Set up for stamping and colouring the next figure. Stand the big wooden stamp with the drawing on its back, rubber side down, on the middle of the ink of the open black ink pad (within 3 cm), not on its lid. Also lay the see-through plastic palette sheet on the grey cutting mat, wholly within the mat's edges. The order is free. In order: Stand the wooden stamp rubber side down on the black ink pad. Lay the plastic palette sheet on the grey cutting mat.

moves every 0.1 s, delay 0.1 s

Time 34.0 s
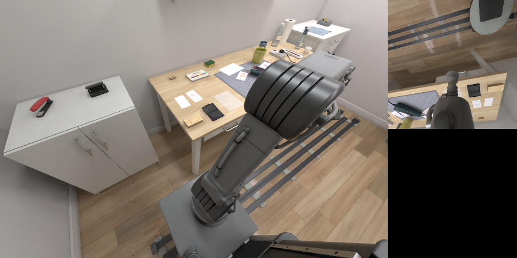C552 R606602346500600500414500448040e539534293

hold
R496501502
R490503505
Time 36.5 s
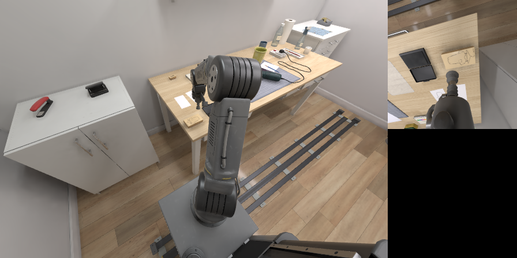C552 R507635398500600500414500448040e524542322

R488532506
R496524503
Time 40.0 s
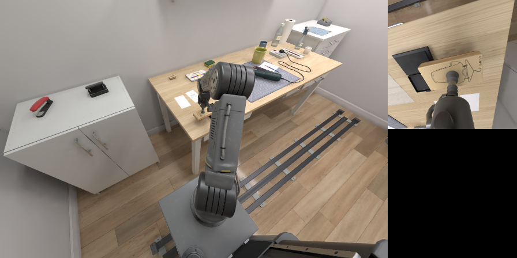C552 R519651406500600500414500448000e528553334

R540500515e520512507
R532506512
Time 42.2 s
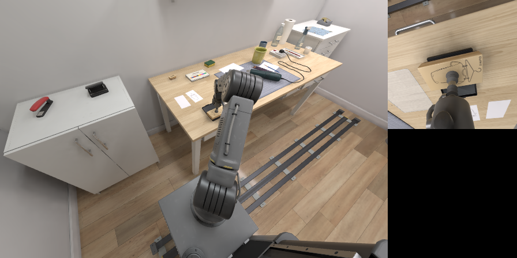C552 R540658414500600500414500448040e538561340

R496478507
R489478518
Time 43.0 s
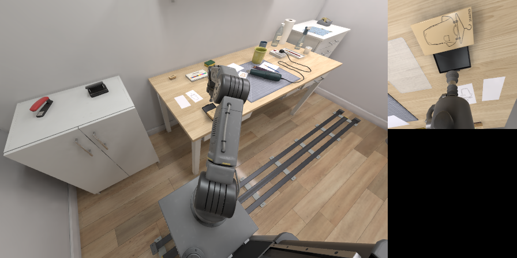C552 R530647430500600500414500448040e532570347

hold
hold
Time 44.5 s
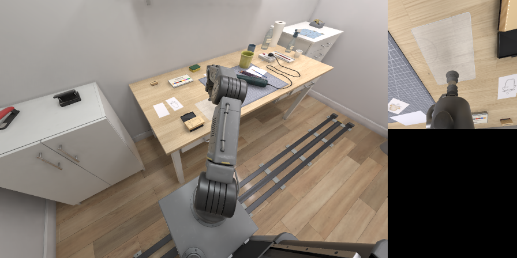C552 R530647431500600500414500448040e531570348

hold
hold
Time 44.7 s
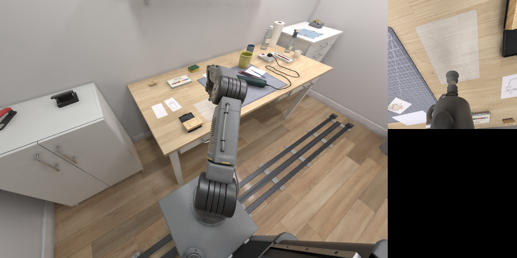C552 R530647431500600500414500448040e531570348

hold
hold
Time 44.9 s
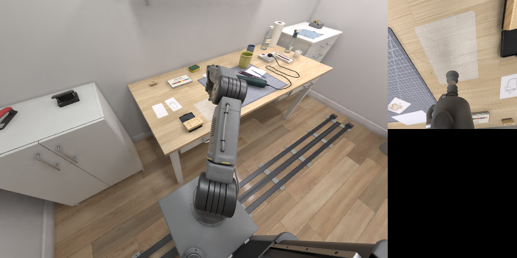C552 R530647431500600500414500448040e531570348

R500507500
R500514500500500500460
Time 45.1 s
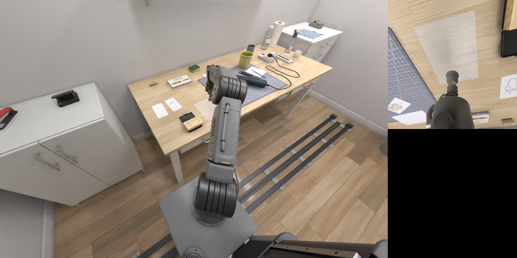C552 R530647431500600500414500448040e531570348

R499524500
R499529501
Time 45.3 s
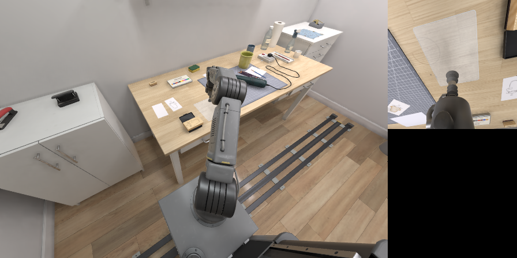C552 R530650431500600500414500448040e531571348

R500529501
R500525500
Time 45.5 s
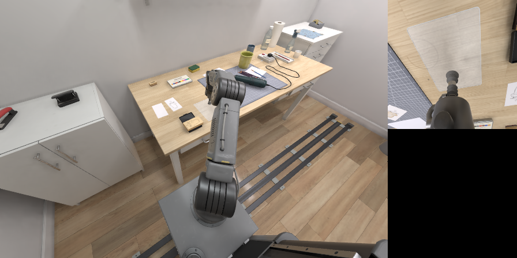C552 R530657431500600500414500448040e531574350

R500520499
R500514500
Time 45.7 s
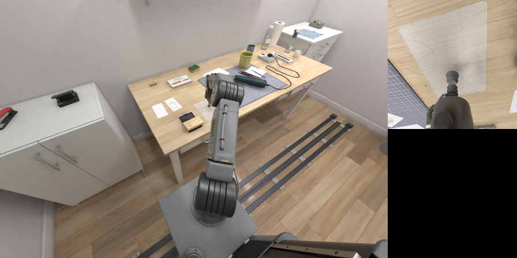C552 R530663431500600500414500448000e531577352

R500510500
R500507501
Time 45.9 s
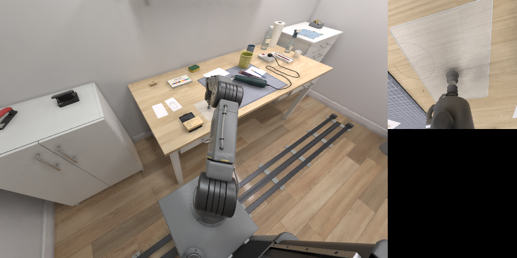C552 R530666431500600500414500448000e531579352

R500504500
R500502500
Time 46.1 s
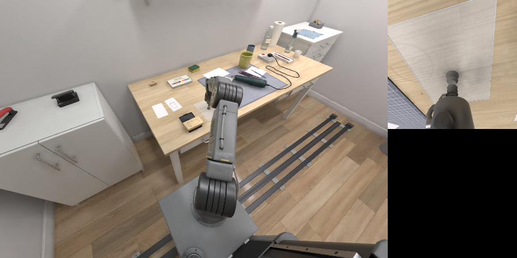C552 R530667431500600500414500448000e531579353

hold
hold
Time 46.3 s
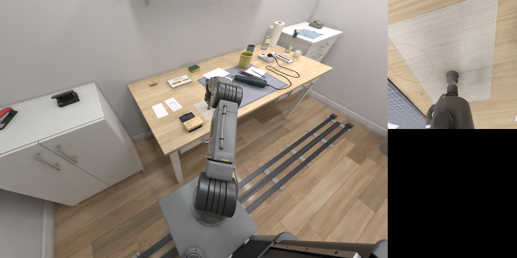C552 R530667431500600500414500448000e531579353

R500497500
R500491500
R502483501
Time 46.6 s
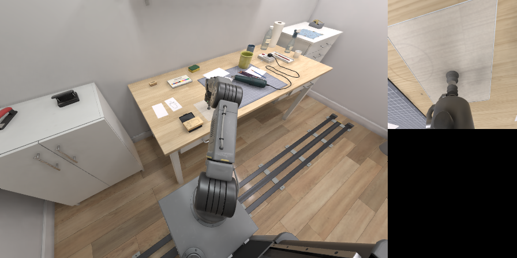C552 R529667431500600500414500448000e531578352

R504478502
R506481503
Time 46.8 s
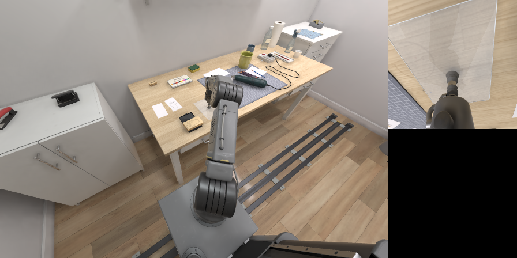C552 R530664431500600500414500448000e531577352

R506488504
R504494503
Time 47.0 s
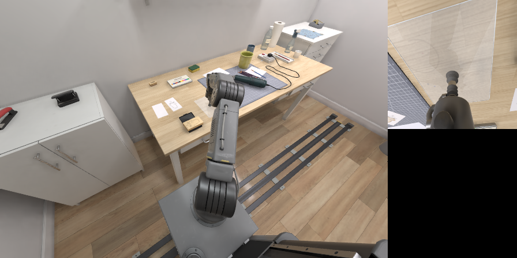C552 R531659432500600500414500448000e532576351

hold
hold
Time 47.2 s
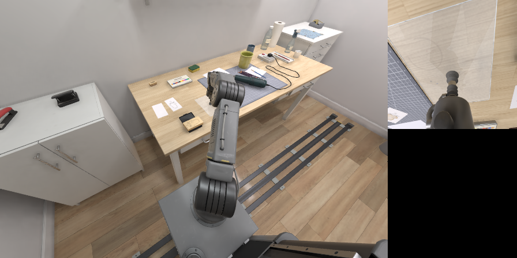C552 R532658433500600500414500448000e532576351

hold
B500497500
B500488500
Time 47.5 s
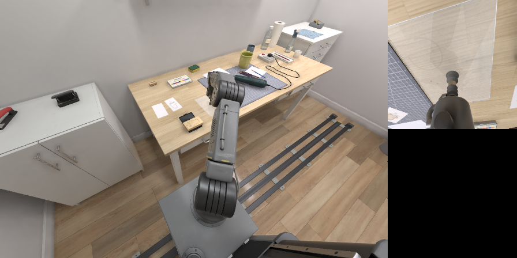C552 R532658433500600500414500448000e532576351

B500474500
B500461500
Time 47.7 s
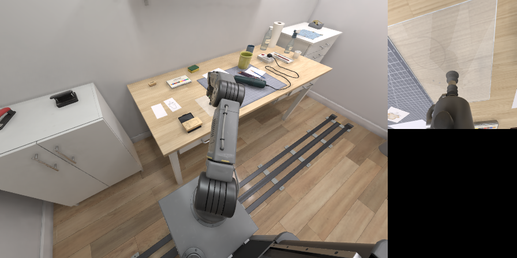C552 R532658433500600500414500448000e531576351

B500451501
B500444501
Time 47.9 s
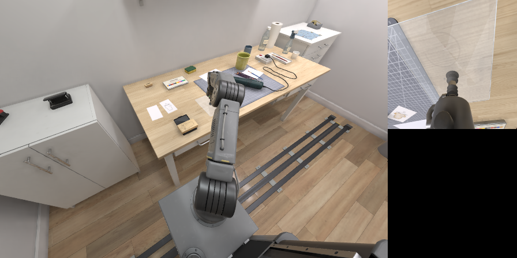C552 R532658433500600500414500448000e532576351

B500439500
B500439500
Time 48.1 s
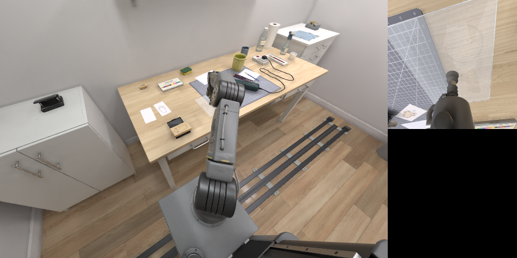C552 R532658432500600500414500448000e532576351

B500443501
B500450501
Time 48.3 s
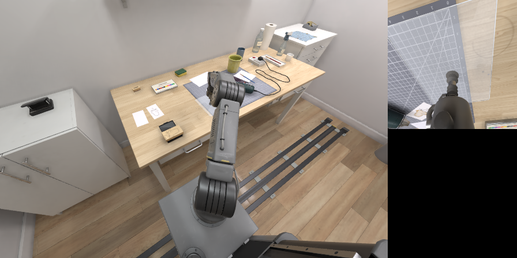C552 R532658432500600500414500448000e529576349

B500459500
B500470500
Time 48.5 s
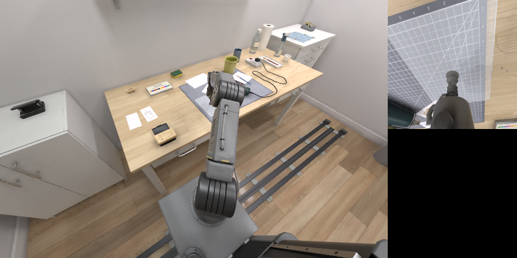C552 R532658432500600500414500448000e532576351

B500484500
hold
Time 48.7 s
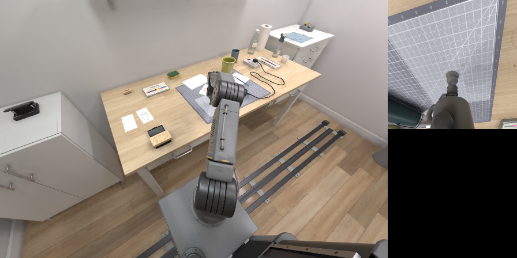C552 R532658432500600500414500448000e532576351

hold
hold
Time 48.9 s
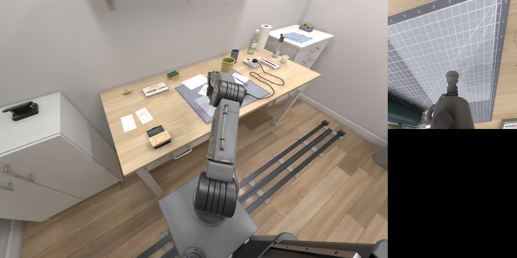C552 R532658433500600500414500448000e532576351

hold
hold
R499507502
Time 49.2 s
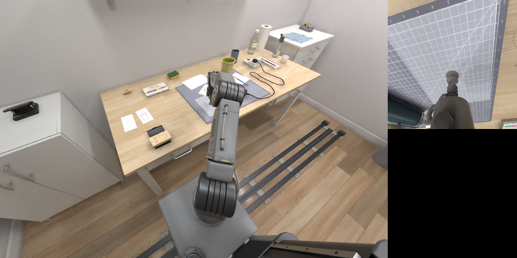C552 R532658432500600500414500448000e532576351

R499514503
R499517502
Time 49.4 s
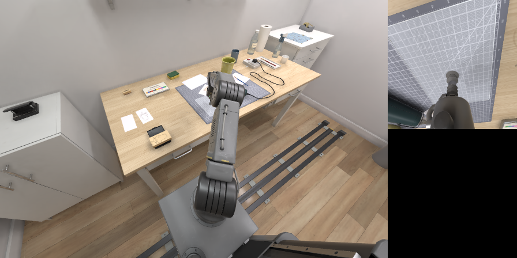C552 R532660433500600500414500448000e532578352

R499516501
R500514501
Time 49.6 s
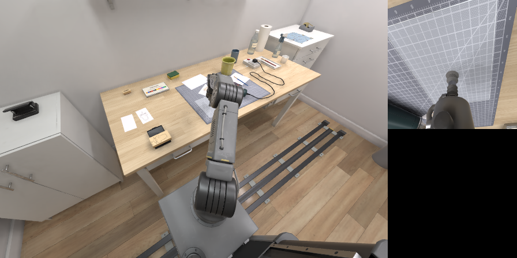C552 R532663433500600500414500448000e532580353

R500510500
R500504500
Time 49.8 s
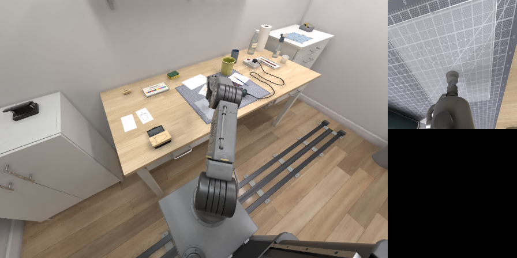C552 R532666433500600500414500448000e532581353

hold
hold
